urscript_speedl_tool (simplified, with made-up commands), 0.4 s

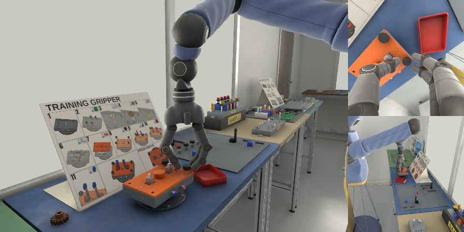R 32 258 646, 3 100 0, 99 -3 13, 25, tips 0 -25 177, 15 23 178, -15 23 178. Base. Camera 342, 0 19 98, 100 1 0

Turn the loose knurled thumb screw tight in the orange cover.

speedl(in_tool([-0.005, 0.003, 0.001, 0.00, 0.06, -1.91]), a=5)
rq_move(212)
set_thumb([0.000, 0.000, 0.000])
set_index([0.000, 0.000, 0.000])
set_middle([0.000, 0.000, 0.000])
set_base([0.000, 0.000, 0.000])
